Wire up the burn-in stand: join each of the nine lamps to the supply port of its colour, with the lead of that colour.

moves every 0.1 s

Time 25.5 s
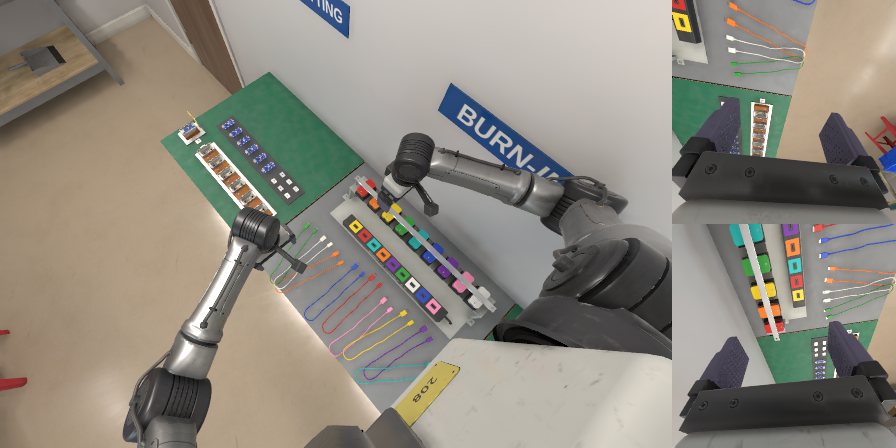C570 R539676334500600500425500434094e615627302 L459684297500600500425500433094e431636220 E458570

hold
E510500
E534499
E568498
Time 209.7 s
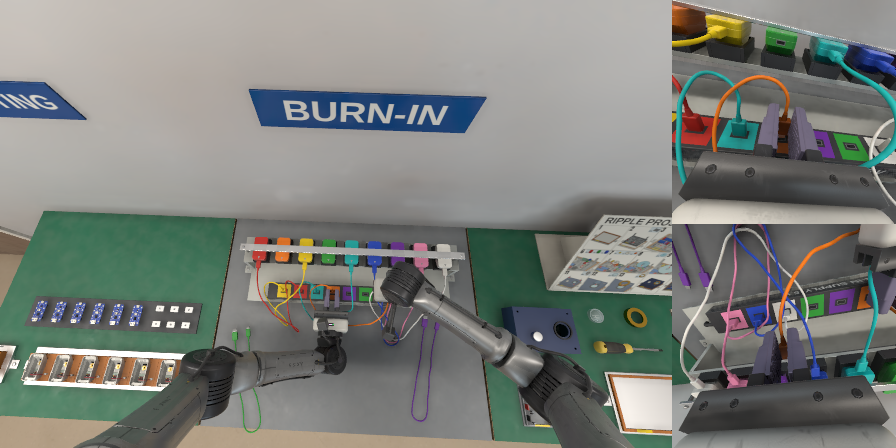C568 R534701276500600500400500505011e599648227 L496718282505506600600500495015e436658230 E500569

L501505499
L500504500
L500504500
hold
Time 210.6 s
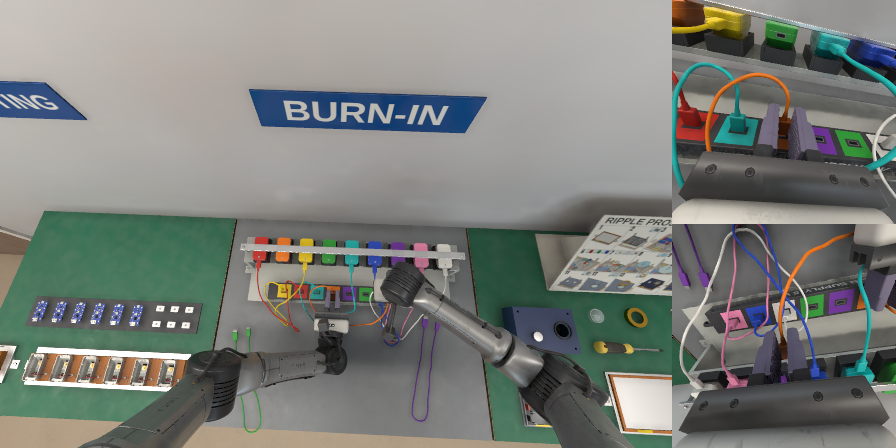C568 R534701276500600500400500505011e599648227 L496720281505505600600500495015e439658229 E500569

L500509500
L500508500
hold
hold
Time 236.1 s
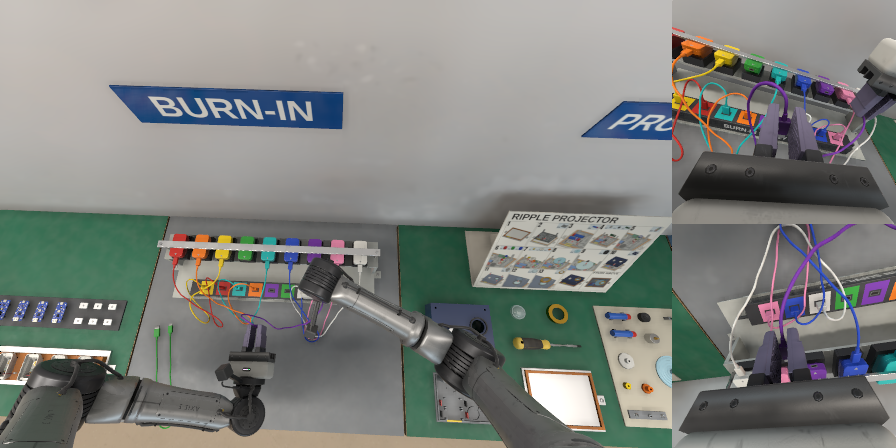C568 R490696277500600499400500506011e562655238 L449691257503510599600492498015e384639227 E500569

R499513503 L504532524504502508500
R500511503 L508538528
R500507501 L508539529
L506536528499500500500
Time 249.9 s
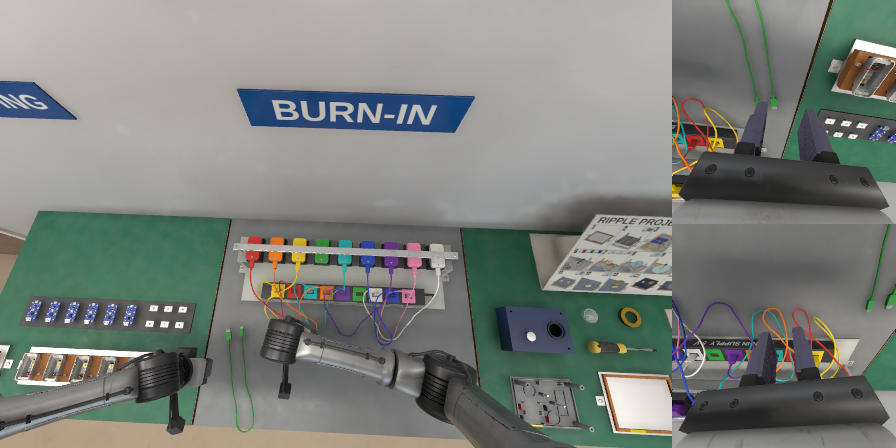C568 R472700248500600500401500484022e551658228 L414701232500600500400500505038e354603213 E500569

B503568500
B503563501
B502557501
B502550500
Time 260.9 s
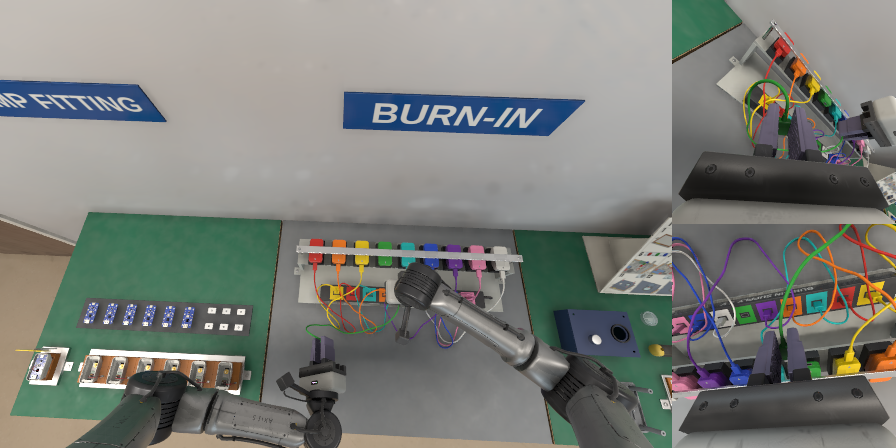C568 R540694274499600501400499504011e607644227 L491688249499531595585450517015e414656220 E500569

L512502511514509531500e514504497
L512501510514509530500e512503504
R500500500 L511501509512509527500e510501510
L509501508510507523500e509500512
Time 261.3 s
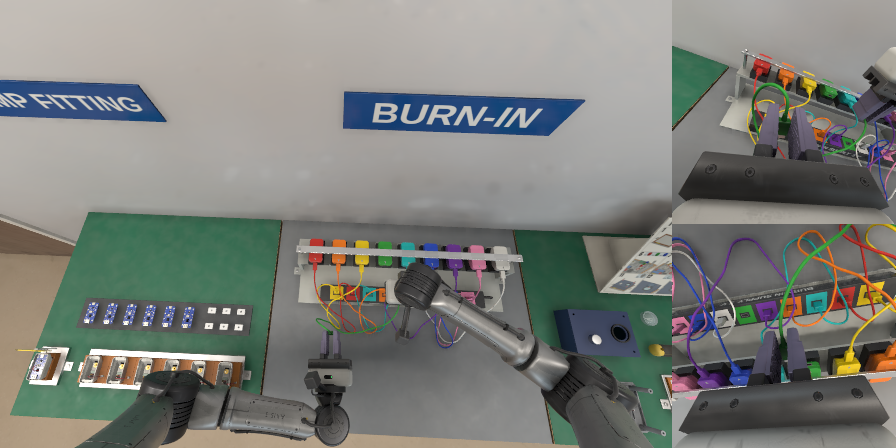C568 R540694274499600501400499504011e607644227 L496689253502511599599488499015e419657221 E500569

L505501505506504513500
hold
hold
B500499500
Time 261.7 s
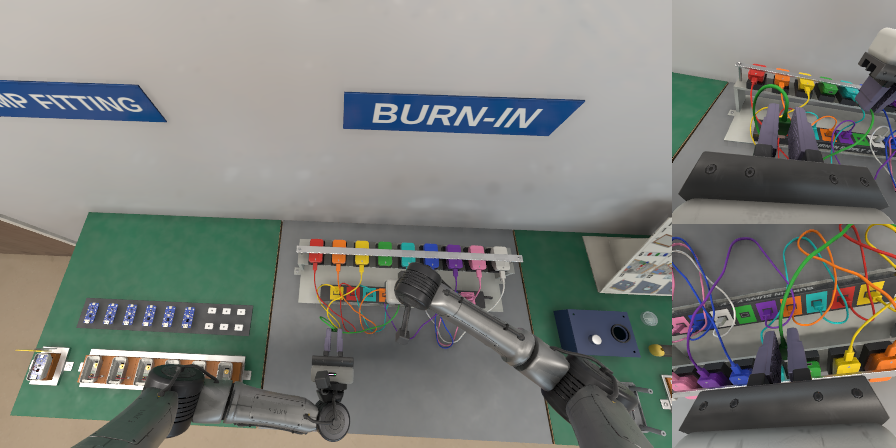C568 R540694274499600501400499504011e607644227 L498689254505506600600499495015e420657223 E500569

B500493500
L501500500 B499481500
L503499500500500500500 B499468500
B498455500
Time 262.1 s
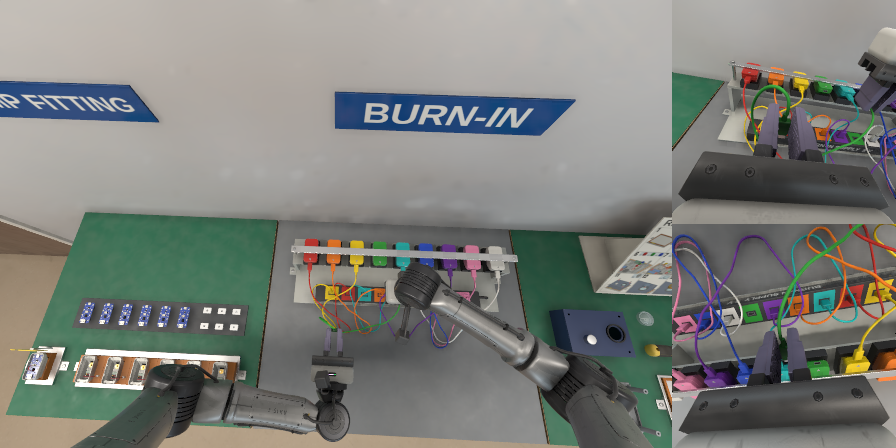C568 R540694274499600501400499504011e607644227 L497689254505507600600500495015e421657223 E500569

B497445500
B497438500
B498434500
B497434499
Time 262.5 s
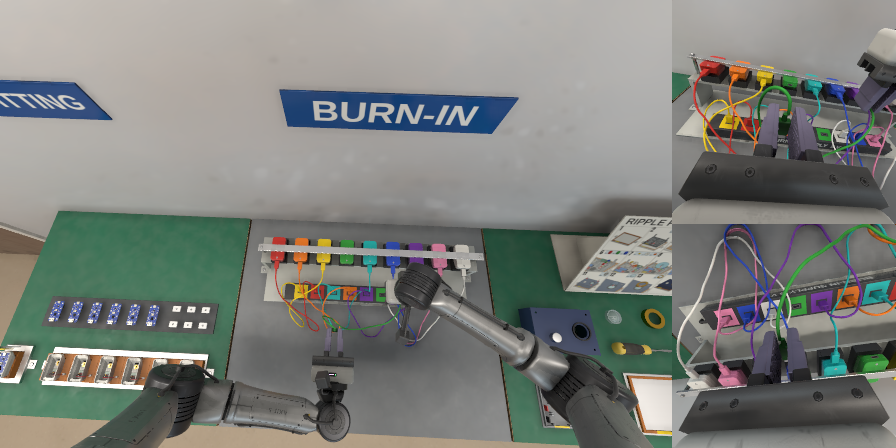C568 R540694274499600501400499504011e607644227 L498689254505507600600499495015e421657223 E500569

B497436499
B497442500
B498450500
B498460500
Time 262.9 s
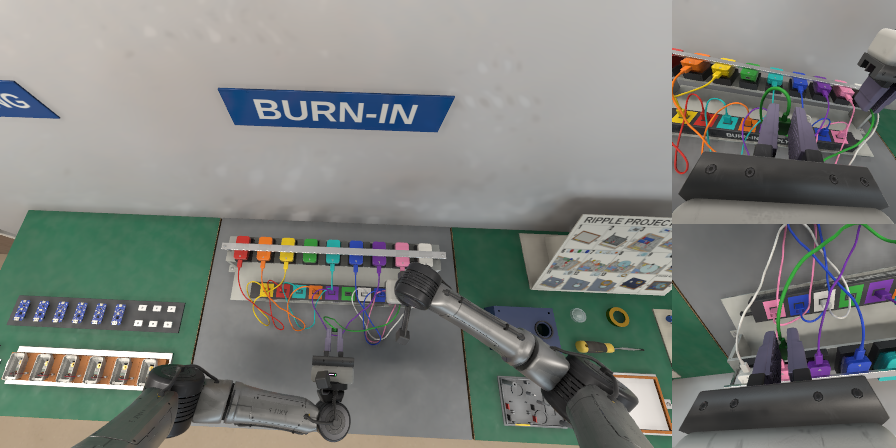C568 R540694274499600501400499504011e607644227 L498689254505507600600499495015e420657223 E500569

B499472500
B499486500
hold
hold
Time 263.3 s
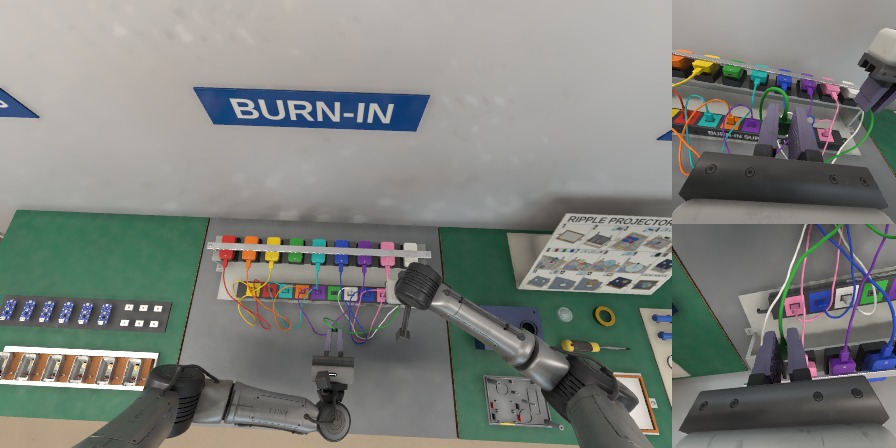C568 R540694274499600501400499504011e607644227 L498689254505507600600499495015e420657223 E500569

hold
hold
hold
hold
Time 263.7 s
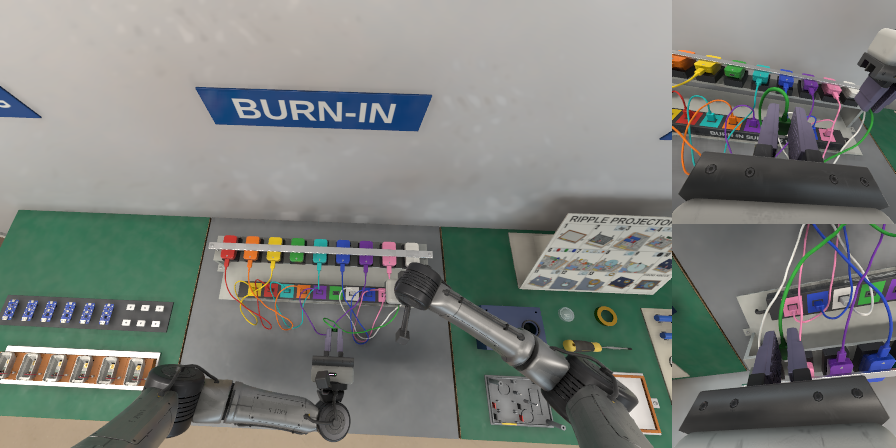C568 R540694274499600501400499504011e607644227 L498689254505507600600499495015e421657223 E500569

hold
R498503501 L498512509
R496507502 L495525518
R493510503 L492536526
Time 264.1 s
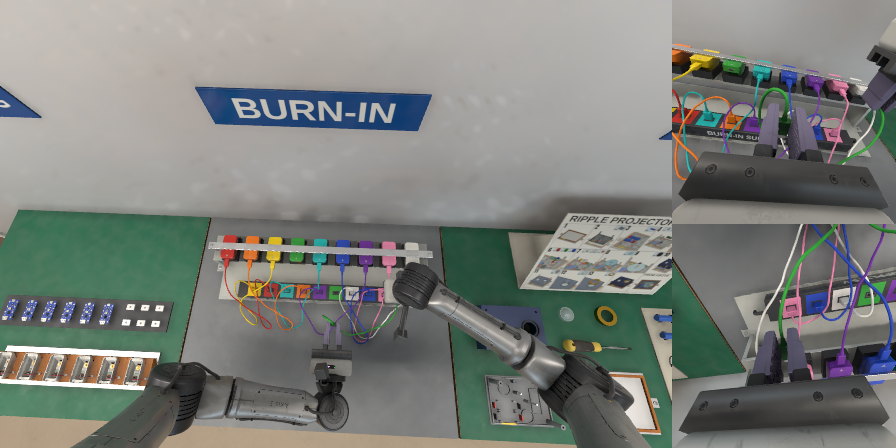C568 R539696275499600501400499504011e606644227 L497695259505506600600499495015e421657224 E500569

R493512503 L492539528
R493511502499501500500 L495538528499500501500
R495509502 L498534528
R497505501 L500527529
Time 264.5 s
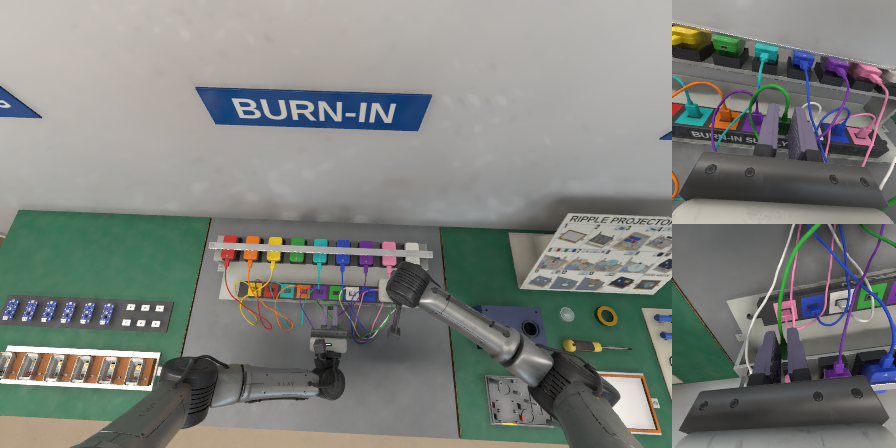C568 R536700276500600500400500505011e602646227 L495710271505506600600500495015e427657226 E500569

L501521529
L503512529e514498515
L506505526
L509502516
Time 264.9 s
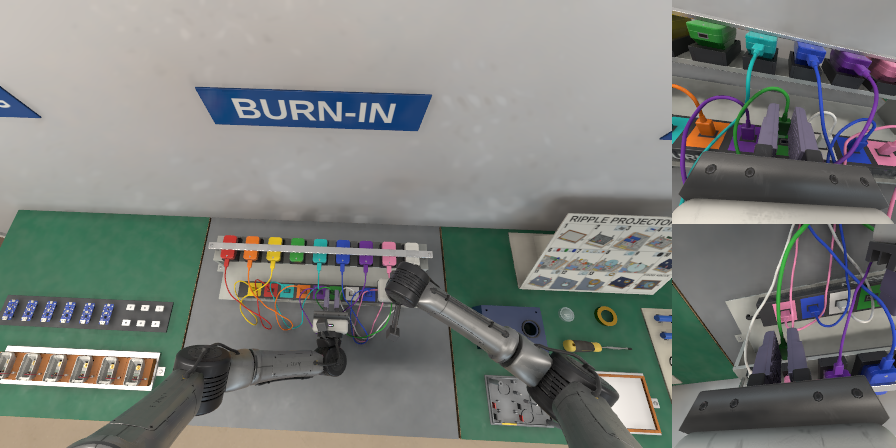C568 R536700276499600500400499505011e602646227 L496715282505507600600500495015e433657231 E500569

L510502503
L507502497
R500500500 L503500498
hold
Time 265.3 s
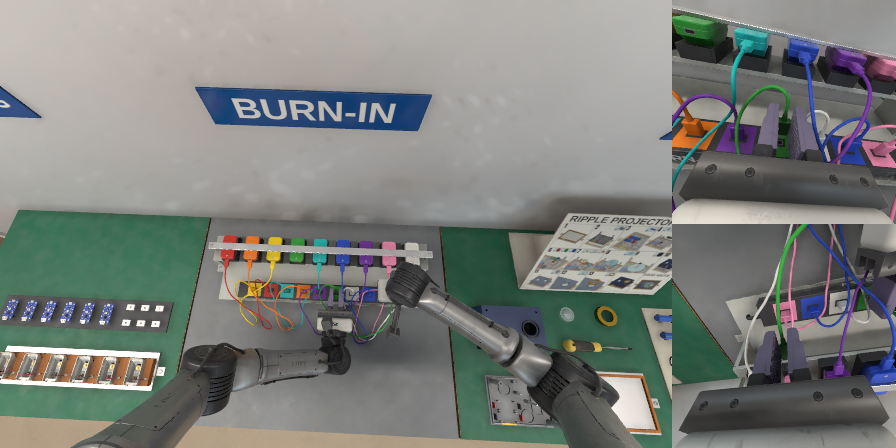C568 R536700276499600500400499505011e602646227 L499715282505507600600500495015e436657232 E500569

hold
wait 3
L499500500
hold
hold
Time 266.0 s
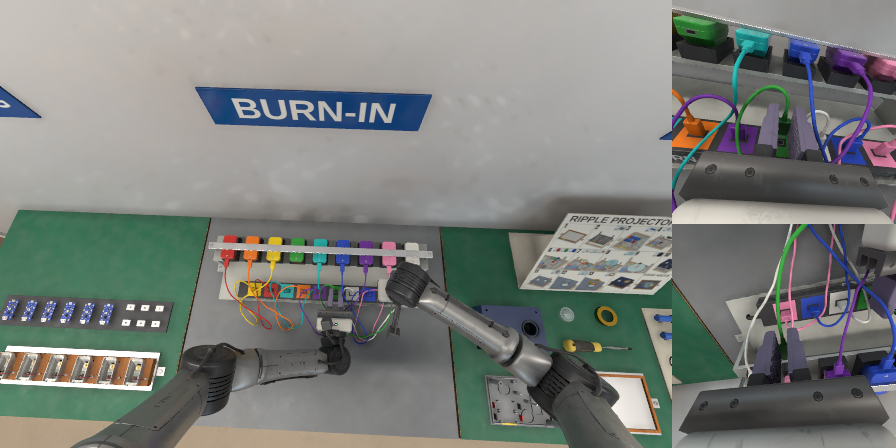C568 R536700276499600500400499505011e602646227 L499715282505507600600500495015e436657232 E500569

hold
L501502500501501500500
L501504499
L500505499
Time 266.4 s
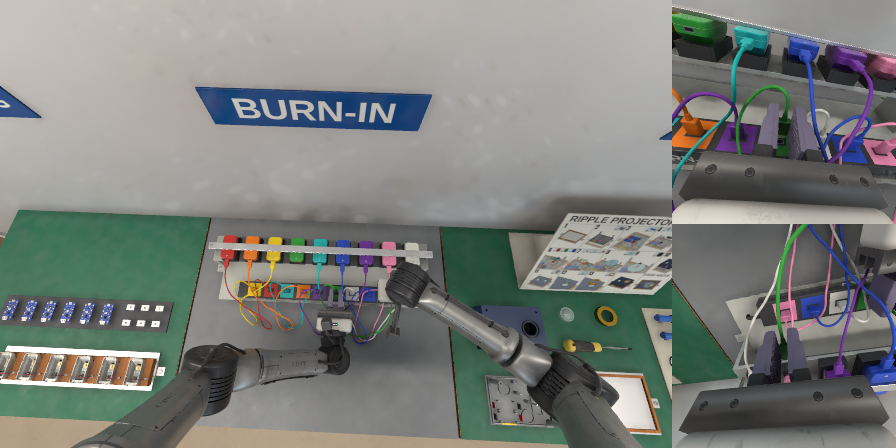C568 R536700276499600500400499505011e602646227 L499716282506506600600500494015e437657231 E500569

L500506499
L500506500
L500505500
L500505500
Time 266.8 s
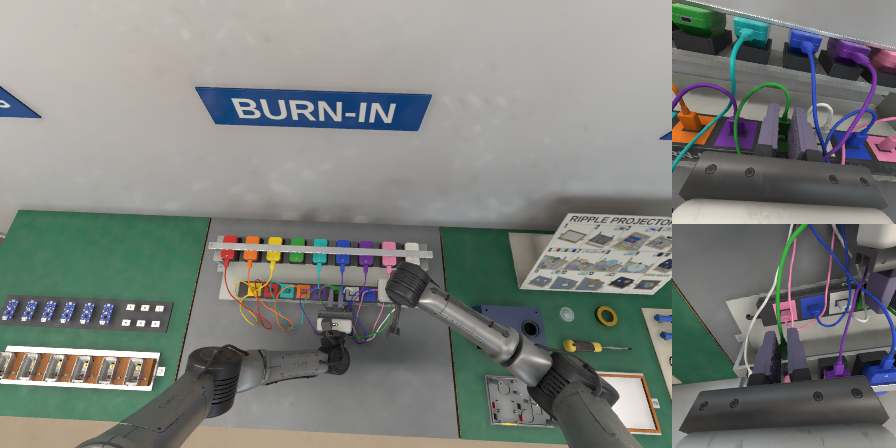C568 R536700276499600500400499505011e602646227 L499718282506506600600500494015e439657231 E500569

L500505500
hold
hold
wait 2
L500505500
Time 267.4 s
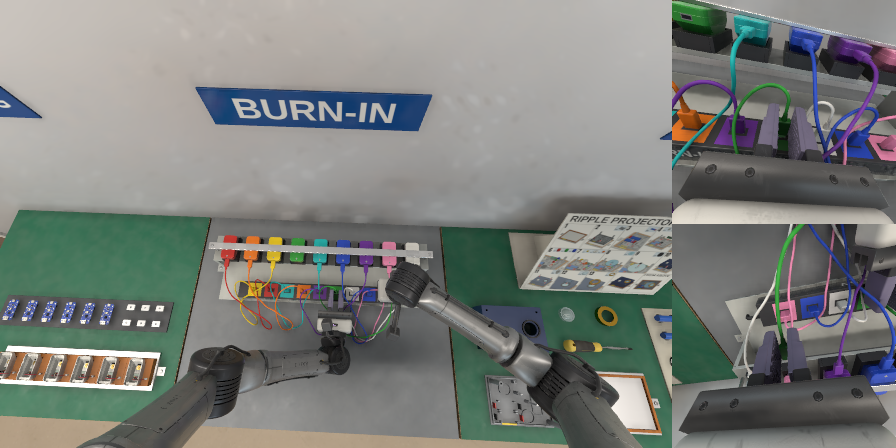C568 R536701276499600500400499505011e602646227 L499719282506505600600500494015e440657230 E500569

L500508500
L500509500
L500509501
L500508500
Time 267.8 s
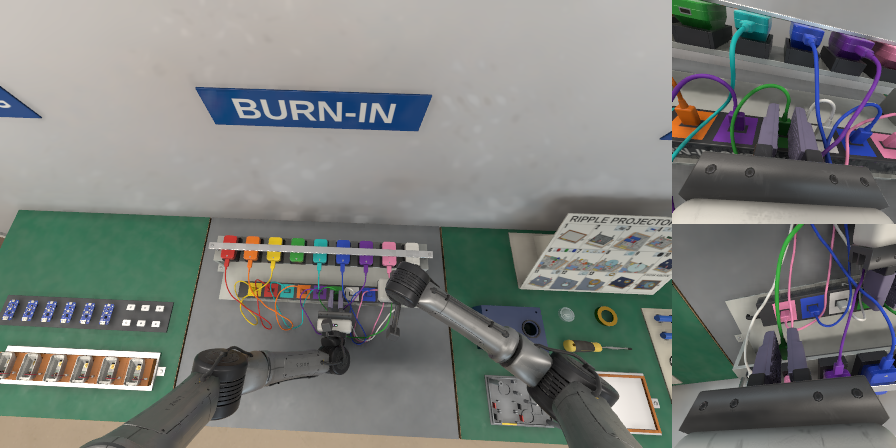C568 R536701276499600500400499505011e602646227 L499720282505504600600500495015e442658230 E500569

L500508500
R501500500500500499500
L500507500
L500505500
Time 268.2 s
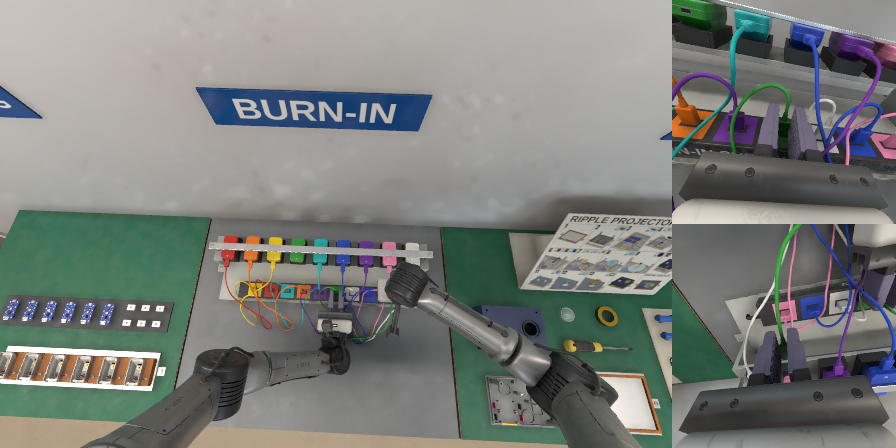C568 R536701276500600500400500505011e602647228 L499720282505504600600500495015e442658229 E500569

L500503500
L500501500
L500499500
hold
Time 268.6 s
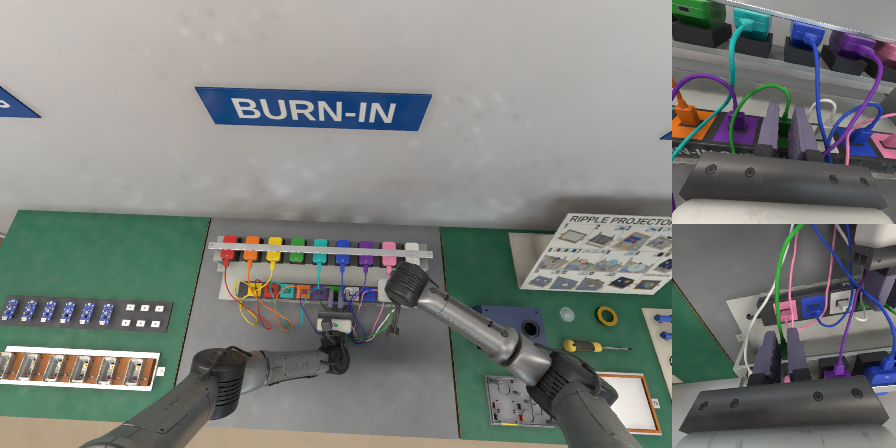C568 R536700276500600500400500505011e602647228 L499720282506506600600500494015e441658230 E500569

hold
L500500500500500500511
hold
hold
hold
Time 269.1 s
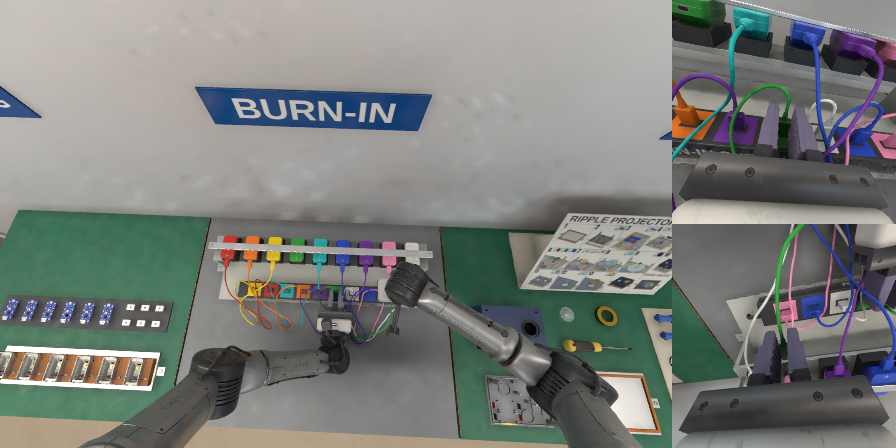C568 R536700276500600500400500505011e602646228 L499720282506506600600500494018e441657230 E500569

hold
L500501500
hold
hold
hold
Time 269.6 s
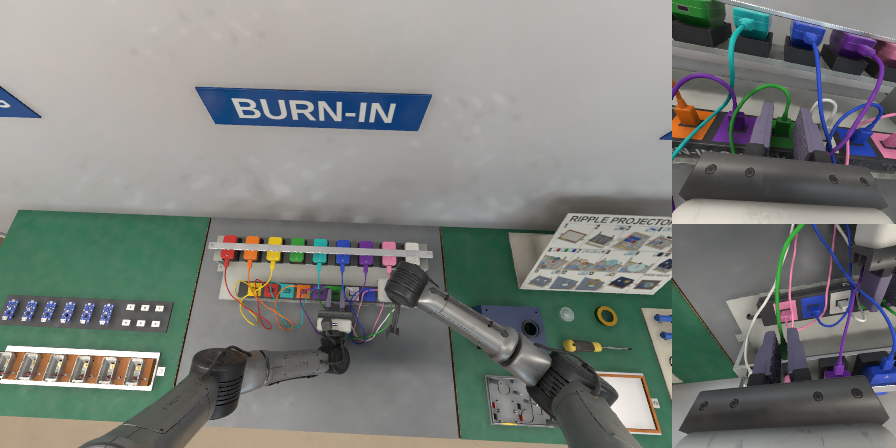C568 R536700276500600500400500505011e602647228 L499720282506506600600500494026e441657230 E500569

L500499490497500500500
L499496478494500500500
L498491465490500500500
L498485458488501501500e468500488
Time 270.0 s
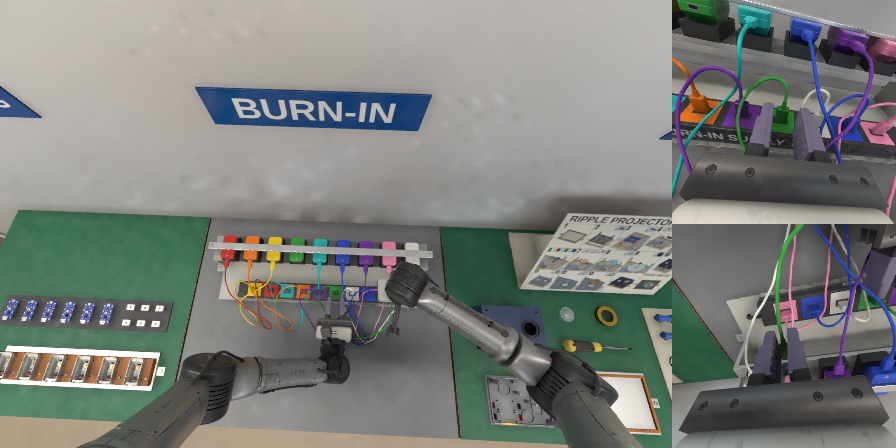C568 R536700276500600500400500505011e602646228 L498718274506514599600500494026e434658227 E500569

L498477453486501501500e466499486
L497470451485500501500e467498484
L497466451485499500500
R498500500 L496465455486499498512
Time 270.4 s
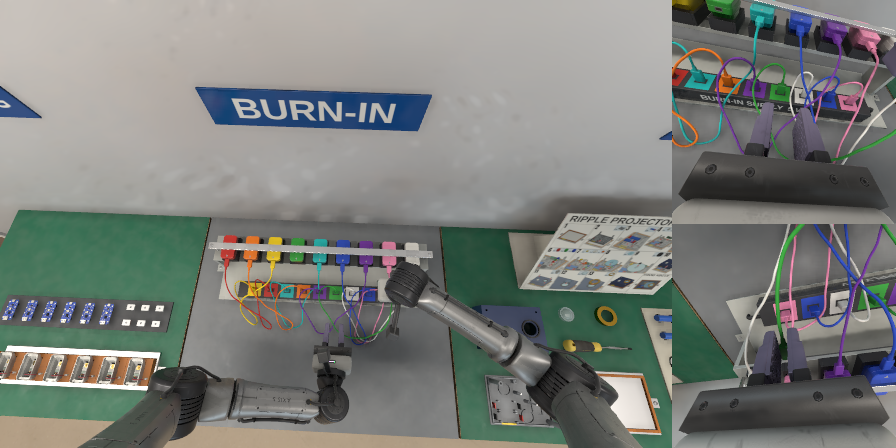C568 R536701276500600500400500505011e602646228 L497707254506535594600499494026e421657221 E500569

R486499501 L491470467488495492500
R470498502 L485476479489490484500
R457497502 L479482492491485477500
R450497502 L476485500492482473500
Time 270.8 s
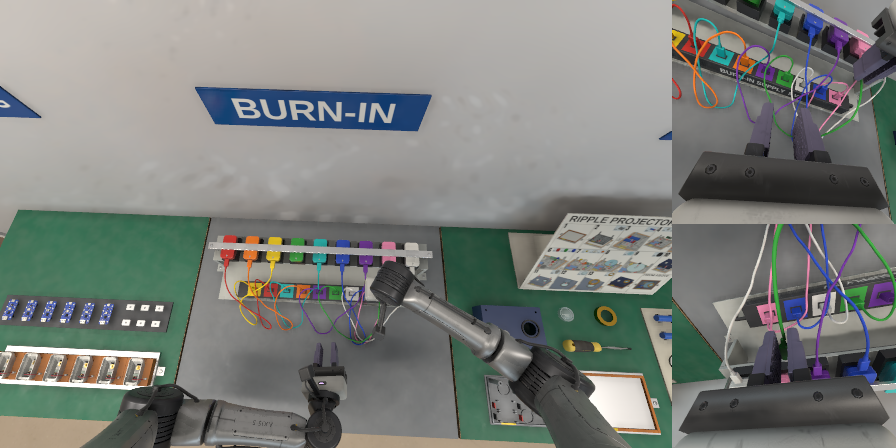C568 R526700276500600500400500505011e593650230 L492697244504549587598479508026e411656213 E500569

R448497502501500500500 L476487504492481471500e474491492
R448497503 L476488504492481470500
R448497502 L476488504492481471500
R448497502e456504514 L476489503491480471500
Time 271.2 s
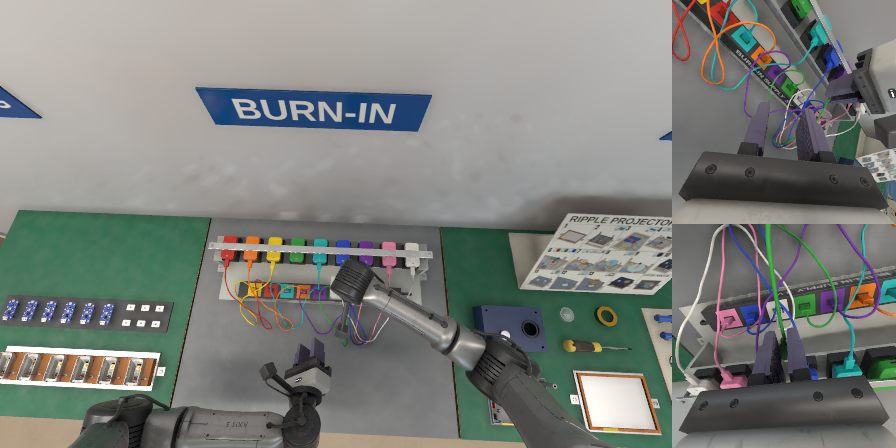C568 R505699277500600501400500505011e575654235 L482691246503558582576445536038e400652209 E500569

R448497502 L477488504492479472500
R449497503501500500500 L477489504492478473500
R449497502 L478489503492476474500
R450498503 L478490502492475475500e483489489
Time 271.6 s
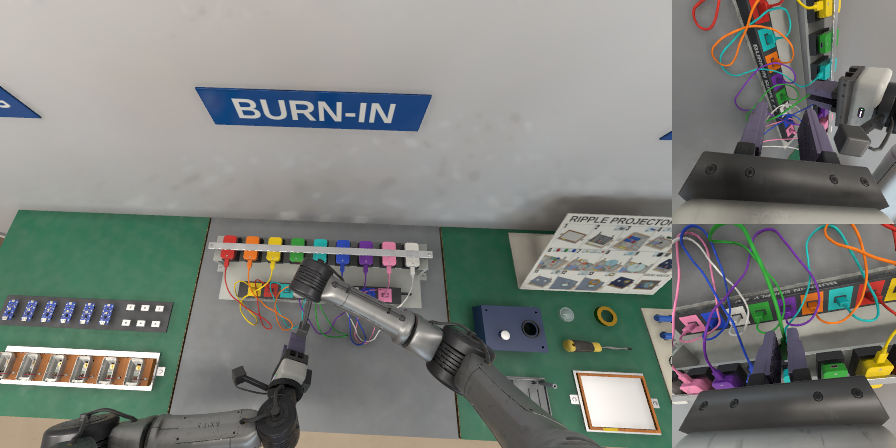C568 R484698278501600501400501505011e556654240 L473687247502566575535429561038e391647204 E500569

R458500507 L479490502492475475500
R469505512 L479490503492475475500
R484511517 L480489503492475476500
R495513521501500500500 L481490502492474476500
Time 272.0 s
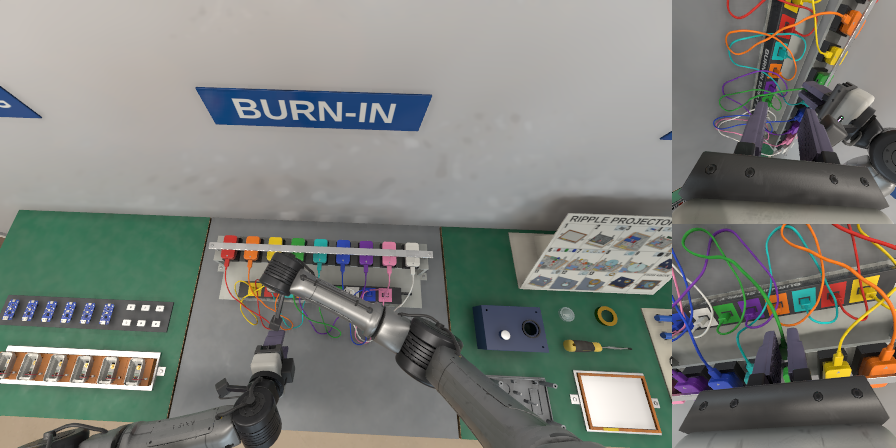C568 R470700282501600501400501505011e542651244 L464682248502574567485434573038e384642199 E500569

R501512521 L483491502492473476500
R500507516 L487493501493475479500
R500504509 L493496501496484487500
hold
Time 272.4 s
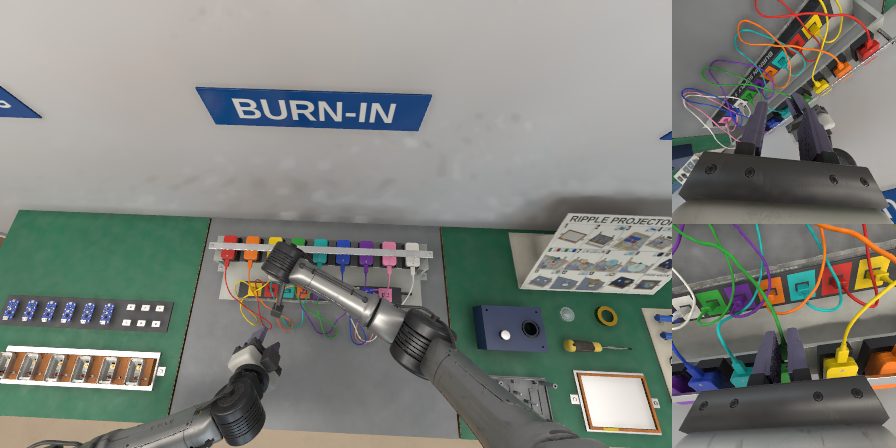C568 R470703289501600502400501505011e540649247 L458680249502579561445450567038e380638194 E500569

L500500500500499499500
hold
hold
R500500502499500499500
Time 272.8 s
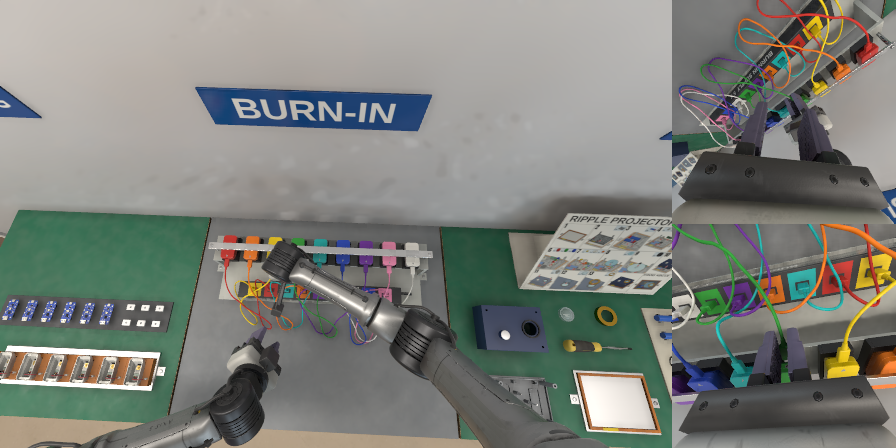C568 R470703289501600502400501505011e540649247 L458679249503579561444451567038e380638194 E500569

R500501504498500499500
R500500506
R500500506
R500500506
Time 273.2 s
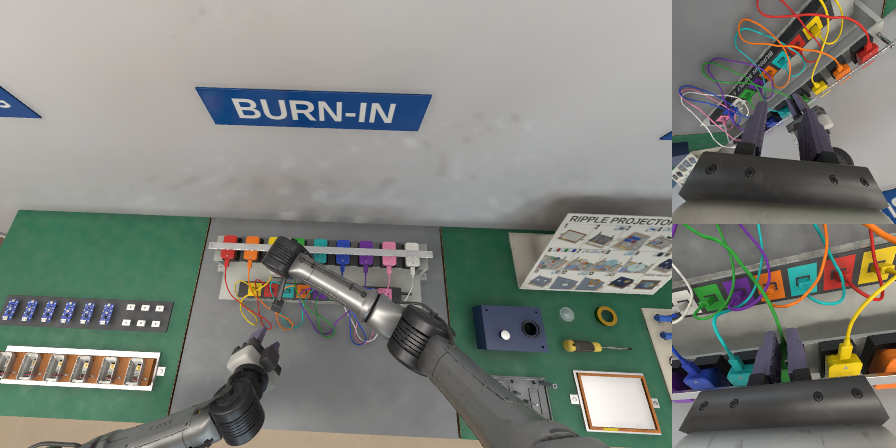C568 R470703292502600500400502505011e539648249 L458680249503579561444451567038e380638194 E500569

R500500506
R500500507
R501500509
R501500511
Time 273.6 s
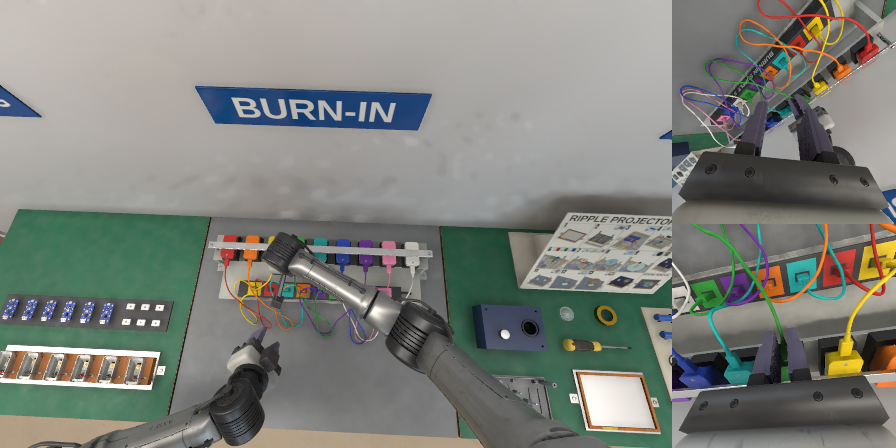C569 R470703293502600499400502505011e538647250 L458680248503580561444451567038e380638194 E500569

R501500513
R501500512
R501500511
hold
